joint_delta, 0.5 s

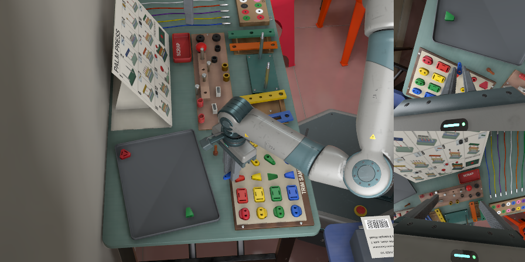R joints 90 4 -100 83 -89 80 -101, 597 85 977, 0 0 -100, 0 -100 0, 128. L joints -19 56 3 116 52 -89 76, 353 510 776, 0 1 -100, 83 -55 -1, 18. Torso joints 783. Camera 170 1289 2029, 21 -57 -80, -95 -32 -2

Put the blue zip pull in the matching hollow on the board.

L368587421659448603194496
